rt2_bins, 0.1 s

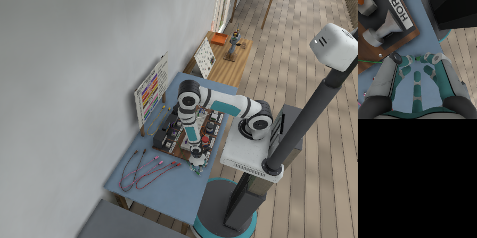R 283 70 874, -14 -5 -99, -11 99 -4, 31, tips 0 -22 147, 22 -7 147, 14 19 147, -14 20 147, -23 -7 147. Base. Camera 178 816 2196, 22 -62 -76, -93 -38 4

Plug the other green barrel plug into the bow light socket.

0 132 128 128 127 139 112 222 128 133 126 121 131 125 124 122 125 131 124 126 134 130 125 128 128 128
